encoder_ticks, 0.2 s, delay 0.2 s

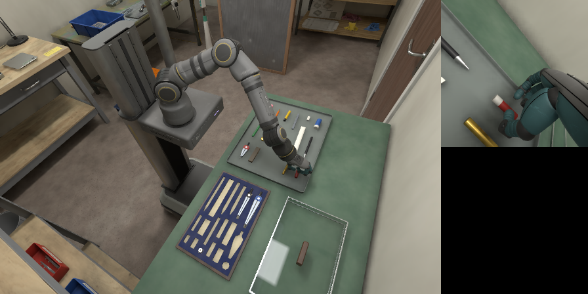R joints -30 58 -40 95 -76 -25 98, 596 13 19, 0 0 -100, 100 5 0, 12, tips 14 22 91, 15 57 91, 5 37 62. Torso joints 567. Base. Camera 628 -493 799, -37 49 -79, 87 49 -11
1703,2706,1592,3127,1186,1763,3165,12,14,22,91,15,57,91,5,37,62,567,0,0,2048

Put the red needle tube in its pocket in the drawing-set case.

1712,2731,1602,3117,1228,1768,3134,12,14,23,90,15,57,91,5,37,63,567,0,0,2048
